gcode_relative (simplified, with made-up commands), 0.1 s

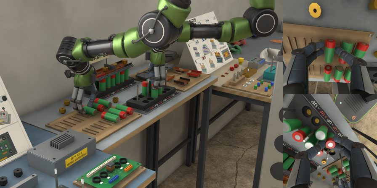R 390 -110 927, 2 0 -100, -70 72 -1, 17, tips 0 -18 144, 12 16 146, -12 17 147. L 566 112 882, 0 0 -100, -16 -99 0, 28, tips 0 22 145, 12 -23 146, -12 -23 147. Base. Camera -150 1258 1463, 37 -85 -37, -91 -41 2

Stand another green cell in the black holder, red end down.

T1 G91 G1 X0.0 Y0.0 Z0.0 A0.0 B0.0 C0.0 S2.0
T1 M100 (thumb) 0.0 -5.2 1.8
T1 M100 (index) 0.0 3.2 0.7
T1 M100 (middle) 0.0 4.3 1.6
T2 G91 G1 X0.0 Y0.0 Z0.0 A0.0 B0.0 C0.0 S24.9
T2 M100 (thumb) 0.0 -6.0 -1.0
T2 M100 (index) 0.0 4.3 -0.3
T2 M100 (middle) 0.0 4.3 0.4
